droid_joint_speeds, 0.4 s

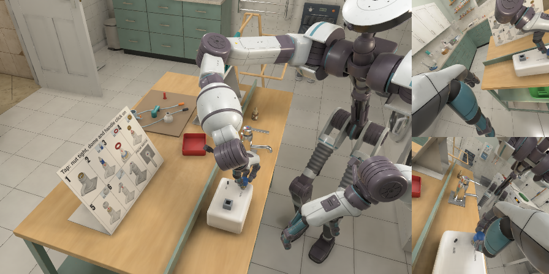R joints 126 27 -114 88 -49 95 52, 642 -95 130, -4 -2 -100, -100 -3 4, 19, tips 21 38 152, 34 77 154, 8 77 154. L joints 97 57 -61 107 75 -68 13, 753 229 232, 0 0 -100, -83 56 0, 119, tips 22 14 152, 30 -130 154, 6 -130 154. Torso joints 447. Base. Camera 1320 396 985, -55 -56 -62, -72 70 0

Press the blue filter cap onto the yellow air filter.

[0.03, 0.05, -0.01, 0.12, -0.11, -0.13, 0.05, 0.97, 0.000, 0.000, 0.000, 0.000, 0.000, 0.000, 0.000, 0.000, 0.000, 0.00, 0.00, 0.00, 0.00, 0.00, 0.00, 0.00, 0.00, 0.000, 0.000, 0.000, 0.000, 0.000, 0.000, 0.000, 0.000, 0.000, 0.000, 0.000, 0.000, 0.000]
